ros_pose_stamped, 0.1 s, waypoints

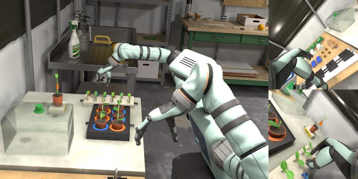R 520 -464 106, 0 1 -100, 99 10 0, 10, tips 13 22 105, 13 54 105, 5 37 62. L 410 302 278, 0 0 -100, -100 0 0, 81, tips 13 10 103, 18 -89 104, 3 -90 105. Base. Camera 584 955 704, -14 -91 -40, -99 13 7
right_pose: {position: {x: 0.5205, y: -0.4641, z: 0.1058}, orientation: {x: -0.671, y: -0.742, z: -0.002, w: 0.005}}
right_gripper: {position: 0.0105}
right_thumb: {thumb_x: 0.0128, thumb_y: 0.0225, thumb_z: 0.1046}
right_index: {index_x: 0.0128, index_y: 0.0543, index_z: 0.1054}
right_middle: {middle_x: 0.0050, middle_y: 0.0368, middle_z: 0.0620}
left_pose: {position: {x: 0.4099, y: 0.3025, z: 0.2778}, orientation: {x: 0.708, y: -0.707, z: 0.000, w: 0.001}}
left_gripper: {position: 0.0806}
left_thumb: {thumb_x: 0.0127, thumb_y: 0.0104, thumb_z: 0.1033}
left_index: {index_x: 0.0178, index_y: -0.0891, index_z: 0.1043}
left_middle: {middle_x: 0.0035, middle_y: -0.0896, middle_z: 0.1052}
base: {forward: 0.0000, left: 0.0000, turn_left: 0.000}

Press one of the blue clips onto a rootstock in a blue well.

right_pose: {position: {x: 0.5415, y: -0.5087, z: 0.0911}, orientation: {x: -0.724, y: -0.690, z: 0.000, w: 0.000}}
right_gripper: {position: 0.0099}
right_thumb: {thumb_x: 0.0124, thumb_y: 0.0225, thumb_z: 0.1045}
right_index: {index_x: 0.0126, index_y: 0.0545, index_z: 0.1056}
right_middle: {middle_x: 0.0050, middle_y: 0.0363, middle_z: 0.0633}
left_pose: {position: {x: 0.4097, y: 0.3035, z: 0.2776}, orientation: {x: 0.708, y: -0.707, z: 0.000, w: 0.001}}
base: {forward: -0.0001, left: 0.0005, turn_left: 0.000}
